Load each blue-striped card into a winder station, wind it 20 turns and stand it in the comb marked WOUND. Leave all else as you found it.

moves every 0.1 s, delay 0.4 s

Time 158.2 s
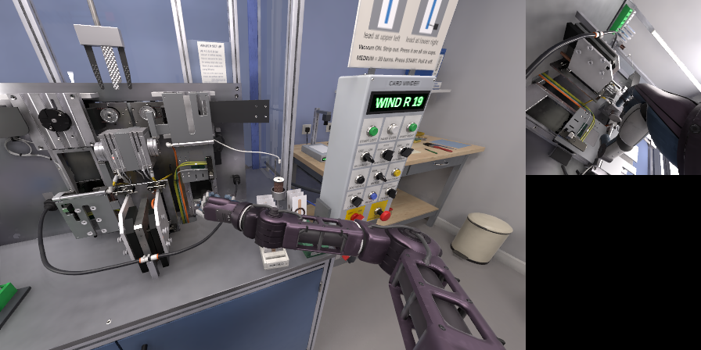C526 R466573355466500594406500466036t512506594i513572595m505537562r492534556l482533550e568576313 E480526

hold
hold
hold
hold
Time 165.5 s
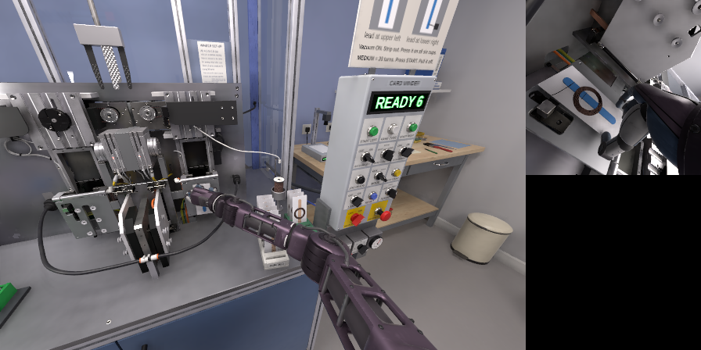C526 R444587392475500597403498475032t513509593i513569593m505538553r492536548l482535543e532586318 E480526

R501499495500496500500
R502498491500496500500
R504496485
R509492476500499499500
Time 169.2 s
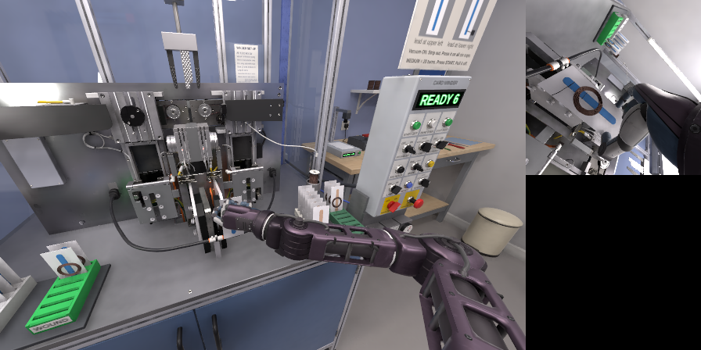C526 R478575350466500594406500466032t513509592i513569592m505538553r492536548l482535543e576576304 E480526

B496571500
B496568500
B497567499
B497564499
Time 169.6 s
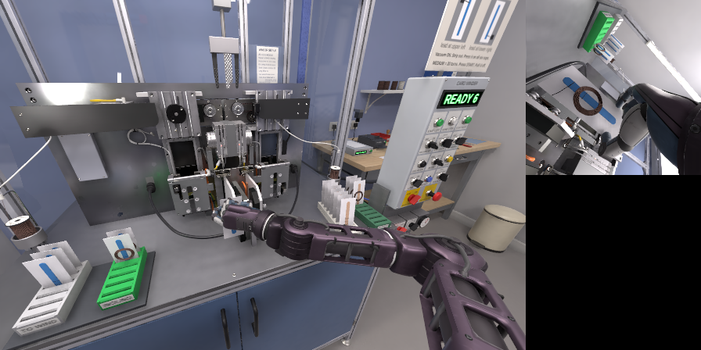C526 R478575350466500594406500466032t513509592i513569592m505538553r492536548l482535543e575576304 E480526

B497560500
B497557500
B497553500
B497547500
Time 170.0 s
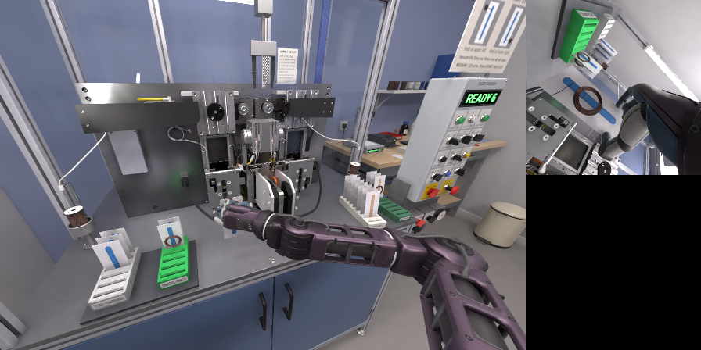C526 R478574350466500594406500466032t513509592i513569592m505538553r492536548l482535543e577576305 E480526

B498542500
B498535500
B498529500
B499523500
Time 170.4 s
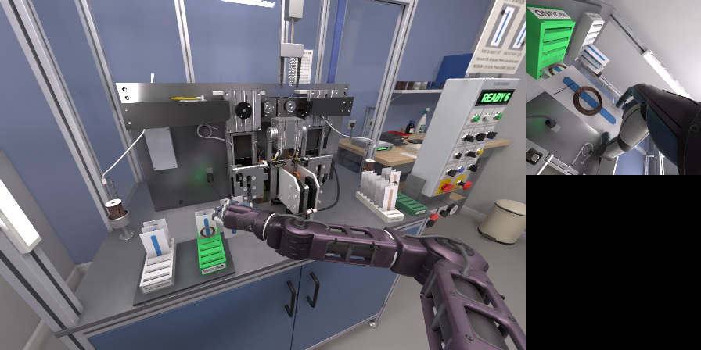C526 R478575350466500594406500466032t513509592i513569592m505538553r492536548l482535543e578576305 E480526

B500516500
B500508500
hold
hold
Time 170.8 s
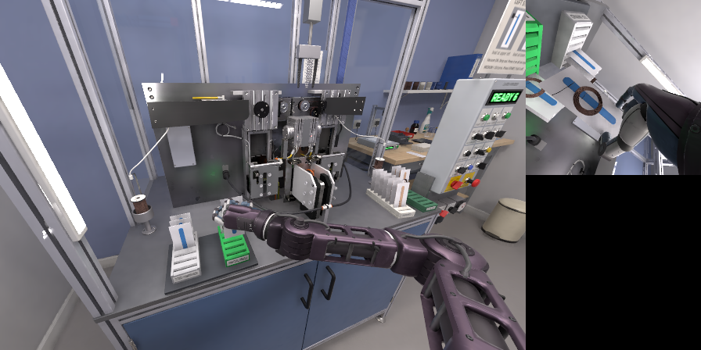C526 R478575350466500594406500466032t513509592i513569592m505538553r492536548l482535543e579576306 E480526

hold
hold
hold
hold
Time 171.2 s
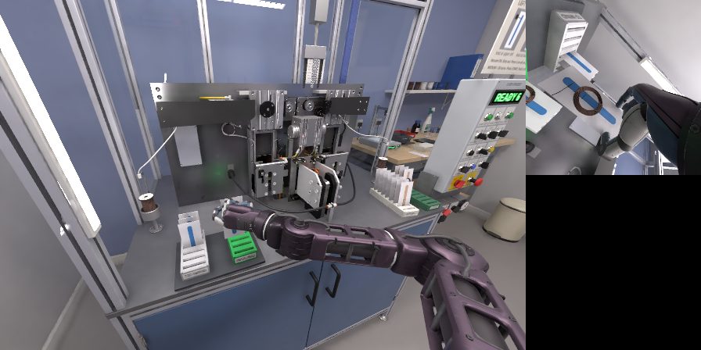C526 R478575350466500594406500466032t513509592i513569592m505538553r492536548l482535543e580576306 E480526

hold
R500505506501500500500
R500511514
R500518524502499501500
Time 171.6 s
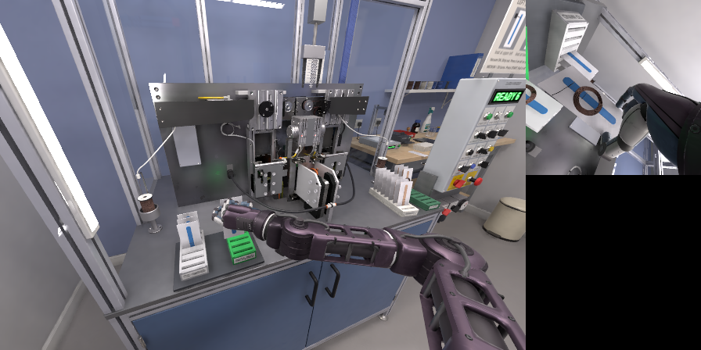C526 R478575350466500594406500466032t513509592i513569592m505538553r492536548l482535543e580576306 E480526

R500521529503499501500
R498522528503499501500
R497518524502500500500
R496514520502500500500
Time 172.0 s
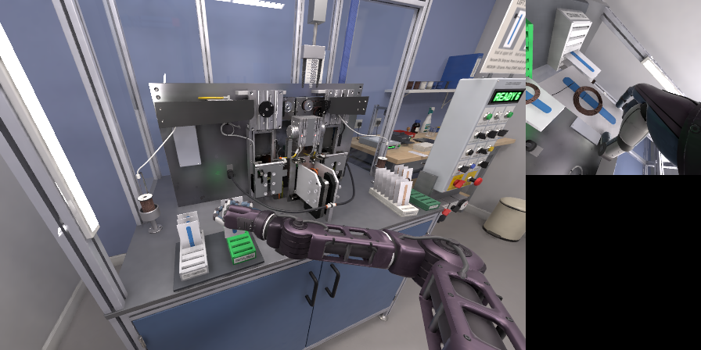C526 R478577354466499594406500466032t513509592i513569592m505538553r492536548l482535543e579579306 E480526

R495509515
R497506508
R498501502
hold
